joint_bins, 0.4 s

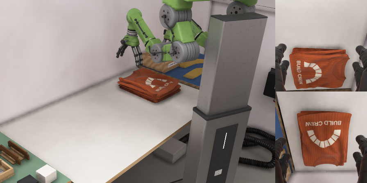R joints -23 -20 83 57 110 159 18, 454 -42 1084, 5 2 -100, -41 91 0, 126, tips 18 -74 146, 18 74 147, -18 74 146, -18 -74 147. L joints 4 -34 91 61 115 152 -44, 449 230 1076, 6 3 -100, 91 41 6, 126, tips 18 73 147, 18 -74 147, -18 -74 147, -18 74 147. Torso joints 833. Base. Camera -1181 1076 1776, 78 -44 -44, -46 -88 6

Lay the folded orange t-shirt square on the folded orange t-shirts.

done
